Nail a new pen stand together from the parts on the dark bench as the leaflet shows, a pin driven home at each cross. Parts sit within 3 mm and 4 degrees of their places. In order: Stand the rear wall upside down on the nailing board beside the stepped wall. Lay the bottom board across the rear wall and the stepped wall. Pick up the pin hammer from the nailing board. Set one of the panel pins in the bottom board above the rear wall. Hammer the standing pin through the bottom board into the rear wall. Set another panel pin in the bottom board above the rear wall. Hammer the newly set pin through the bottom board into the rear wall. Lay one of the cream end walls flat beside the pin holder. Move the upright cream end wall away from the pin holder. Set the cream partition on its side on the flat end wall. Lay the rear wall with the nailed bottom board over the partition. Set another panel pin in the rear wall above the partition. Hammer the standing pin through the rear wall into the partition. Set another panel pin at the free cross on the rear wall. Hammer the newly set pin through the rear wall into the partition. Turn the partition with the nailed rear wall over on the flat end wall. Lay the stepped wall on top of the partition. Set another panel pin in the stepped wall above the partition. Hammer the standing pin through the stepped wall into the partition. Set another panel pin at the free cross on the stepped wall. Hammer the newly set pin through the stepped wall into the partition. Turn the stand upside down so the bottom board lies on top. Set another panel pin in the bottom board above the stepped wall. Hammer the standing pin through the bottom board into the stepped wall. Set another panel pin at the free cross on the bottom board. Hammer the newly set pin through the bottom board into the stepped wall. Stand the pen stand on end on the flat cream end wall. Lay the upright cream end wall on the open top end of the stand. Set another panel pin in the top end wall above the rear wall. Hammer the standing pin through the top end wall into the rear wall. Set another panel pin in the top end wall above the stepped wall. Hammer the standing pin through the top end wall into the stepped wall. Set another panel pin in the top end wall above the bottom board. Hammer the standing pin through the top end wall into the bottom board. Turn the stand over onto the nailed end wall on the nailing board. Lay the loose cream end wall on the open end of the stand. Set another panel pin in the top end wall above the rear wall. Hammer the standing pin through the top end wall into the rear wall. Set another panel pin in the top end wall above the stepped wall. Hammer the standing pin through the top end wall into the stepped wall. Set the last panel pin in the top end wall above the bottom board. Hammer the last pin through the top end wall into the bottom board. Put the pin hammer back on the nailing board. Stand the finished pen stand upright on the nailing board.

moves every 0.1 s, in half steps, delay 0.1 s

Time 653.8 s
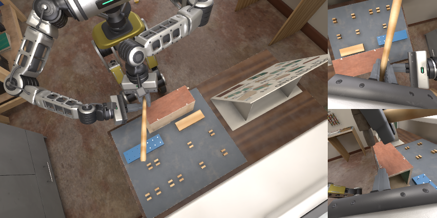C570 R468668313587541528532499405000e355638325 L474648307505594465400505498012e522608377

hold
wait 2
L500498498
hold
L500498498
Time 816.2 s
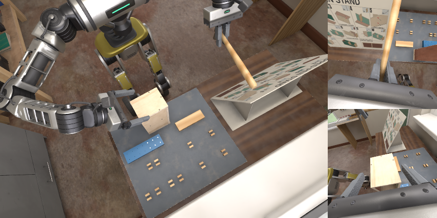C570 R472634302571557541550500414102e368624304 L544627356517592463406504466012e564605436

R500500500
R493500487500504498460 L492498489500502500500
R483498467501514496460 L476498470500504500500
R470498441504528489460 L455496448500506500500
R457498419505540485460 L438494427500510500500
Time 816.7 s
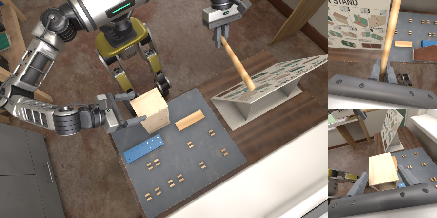C570 R470634299574556538546499411066e366624305 L542627353516592463405503468012e564604433

R451508408505546483460 L428492415500512500500
R453528410505544483485 L425492411500512500500
R468558431503534487500 L424494409498512498500
R487586464503520493500e481506516 L424494409498512500500
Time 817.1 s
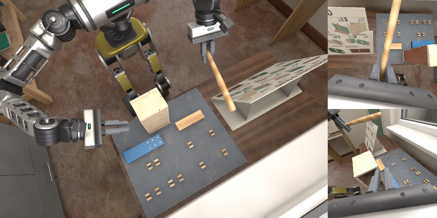C570 R461637281588545515517499401012e353623312 L528625336513592463403504475012e560601411

R500604490 L426494409498512500500
R506610501 L426492409498514500500
R509612506500500500500 L424492409498514500500
R509610506 L425492411500512500500
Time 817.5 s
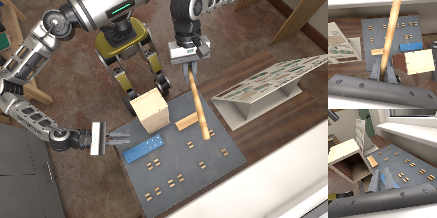C570 R460657276590542508508500400012e352627314 L512624317510592461401504484012e549598391

R507608507 L427492411498512500500
R507604505 L427492413498512500500
R507590505 L437494423498510498500
R505568503 L454494442498508498500
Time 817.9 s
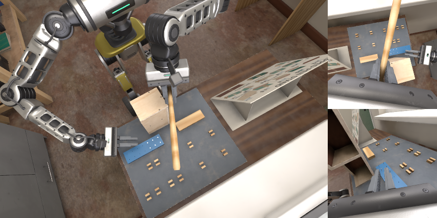C570 R462680277590542508508500400012e356637314 L496623298506592461400503493012e532596375

R502540502 L472496465
R502516500 L491496486498502500500
hold
R500500500
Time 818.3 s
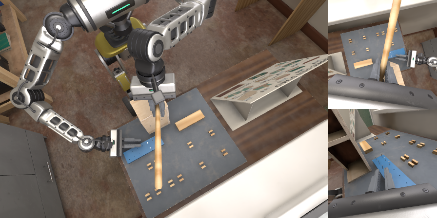C570 R462690278590542508508500400012e359643315 L489623289505592460400504497012e522594370

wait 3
L500498500
hold
L498496500
hold
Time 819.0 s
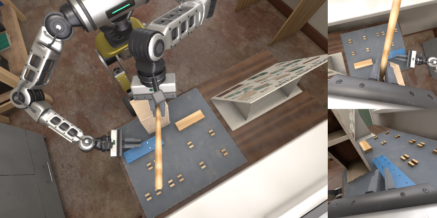C570 R462690278590542507508500400012e359643315 L489622289505592460400504497012e522594370

hold
R517506503500500508500
R533510503499500516500
R539510502498500519500
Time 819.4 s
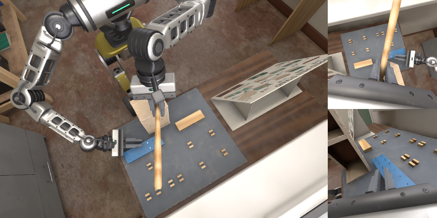C570 R465691278588546507508500400012e360642314 L489622289505591460400504497012e522594370

R533512501497500517500
R519508502
R506502501501500504500
hold
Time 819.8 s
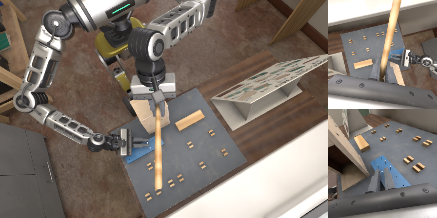C570 R470693278584554507508500400012e366641310 L489622289505591460400504497012e522594370

R500500498500500500497
hold
R500500500500500500497
hold
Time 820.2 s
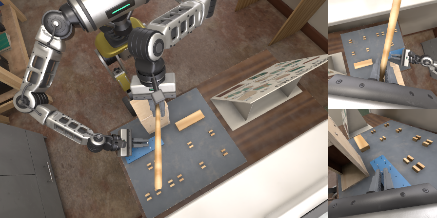C570 R470693278584554507509500400003e366641310 L489622289505591460400504497012e522594370

R500500500500502500497
hold
hold
R500500500500500500506
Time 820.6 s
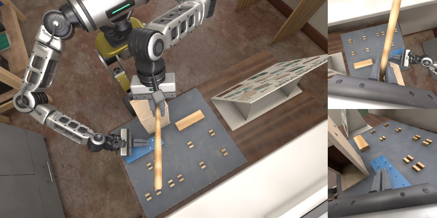C570 R470693278584554506508500400002e366641310 L489622289505591460400504497012e522594370

hold
hold
R500498500
R500490500500500500506
R500482502
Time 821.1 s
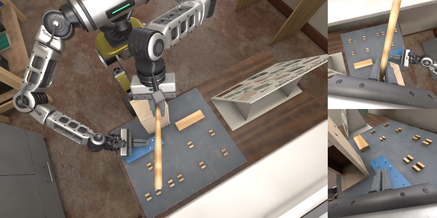C570 R470693278584554507508500400002e366641310 L489622289505591460400504497012e522594370

R499482504499498494500
R497486505502498487500
R493492507502500481500
R493496507502500479500
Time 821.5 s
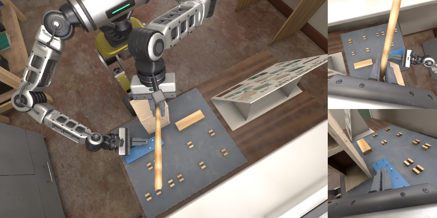C570 R470689279587549507508500400002e364640311 L489622289505591460400504497012e522594370

R495500505
R498504500
R500520500500500498500
R500534500
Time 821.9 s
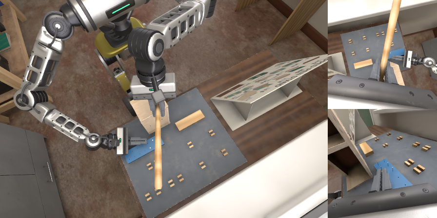C570 R469690280590543508508500400002e362644314 L489622289505591460400504497012e522594370

R498530502
R496526503501500504506
hold
R500508502500500502506
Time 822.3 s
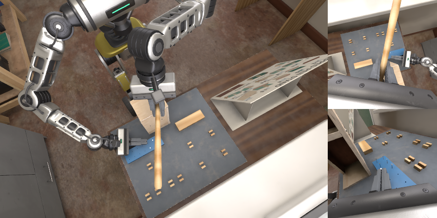C570 R469694280591541507508500400001e363647315 L489622289505591460400504497012e522594370

hold
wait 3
R500486502500500502490
R500464502
R502438500
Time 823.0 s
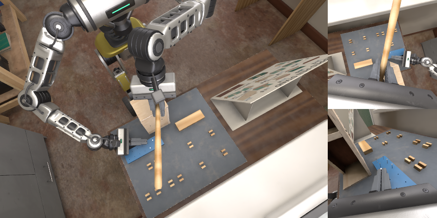C570 R469693280591542507508500400001e363646314 L489622289505591460400504497012e522594370

R500426502500498502500
R500408500500496502500
R500396500500496500500e485444487
R500390502500496500500
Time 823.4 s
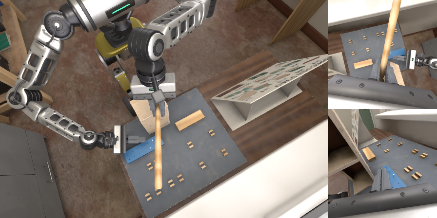C570 R469677280590543508509500400001e360638312 L489622289505591460400504497012e522594370

R500390502500496500500
R498390502500494500500
R501390504500494500500
R509396516500490500500
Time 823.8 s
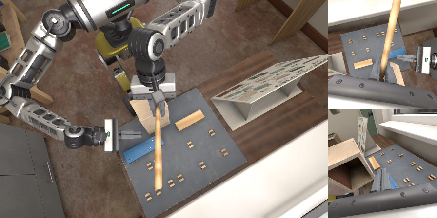C570 R469654280590543511512500401001e357628310 L489622289505591460400504497012e522594370

R521408533500486500500
R535440552500482498500
R544476567500480498500
R539498563502480500500
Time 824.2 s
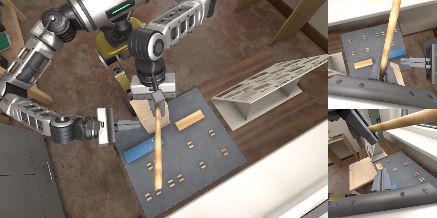C570 R473635287588543519522500402001e361624307 L489622289505591460400504497012e522594370

R530504547502486500500
R515504525500492500500
hold
hold
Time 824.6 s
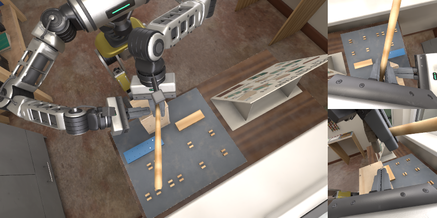C570 R480635297586542529532500405001e366625305 L489622289505591460400504497012e522594370

hold
R519504504498500502500 L502502502500500502500
R537508511499500504500
R543510512499500506500 L502502500
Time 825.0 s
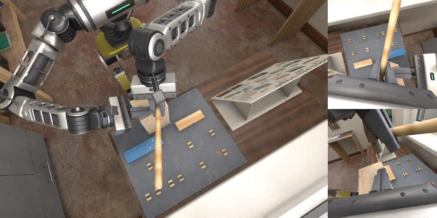C570 R482636298585544529532500405001e367625304 L489622289504592460400504497012e522594370

R535512509497502505500
R520512506 L498500500
R507510503
R500506500
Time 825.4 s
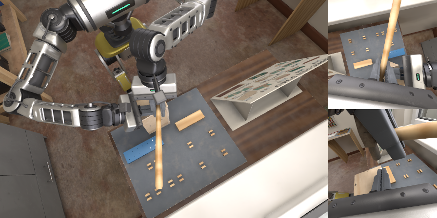C570 R488638299584546528532499405001e373626302 L489623289504592460400503497012e523595370

R498504500500500502500
hold
hold
L502566498
L504610497
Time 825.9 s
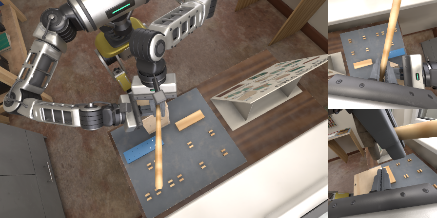C570 R488638299584546528532500405001e373626302 L489623289504591460400503497012e523595370

L500532500
L495448503502500500500
L497496495
L506570499
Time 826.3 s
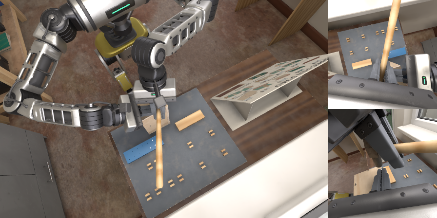C570 R488638299584546528532500405001e373626302 L489627289504592460400503497012e524597370

L504524499
L496442501
L495446495
L498492502
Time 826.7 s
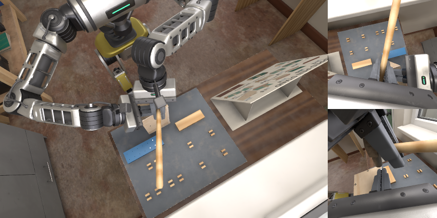C570 R488638299584546528532500405001e373626302 L489625289504592460400503497012e524597370

L502534500
L504538497
L502528500
L500518502
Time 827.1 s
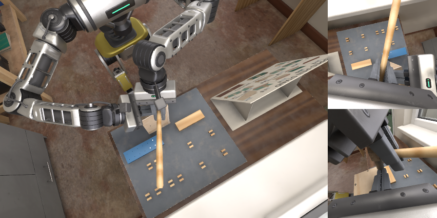C570 R488638299584546528532500405001e373626302 L489632289504592460400503497012e524599370

R500504500 L500512500
hold
hold
hold
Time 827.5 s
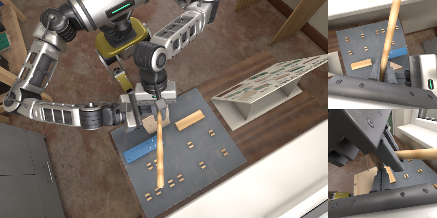C570 R488638300584546528532500405001e373626302 L489632289504592461400503497012e525599370

hold
L498488500
L498466502
L498448502
L498450502500502500500
L500470500
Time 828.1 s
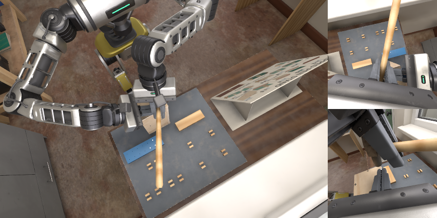C570 R488638299584546528532500405001e373626302 L489626289504592460400503497012e524596370

hold
L500498500
hold
L500510500
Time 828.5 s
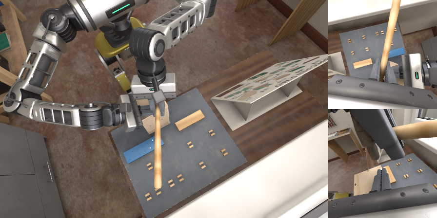C570 R488638299584546528532500405001e373626302 L489622290504592461400503498012e523594370

L505570495
L507610494
L502522498500500500500
L494440499
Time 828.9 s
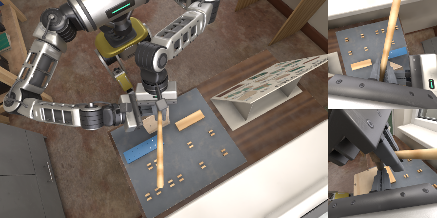C570 R488638300584547528532500405001e374626302 L490632289503592461400502498012e525599370

L499494494
L506578499
L504526499
L496442501
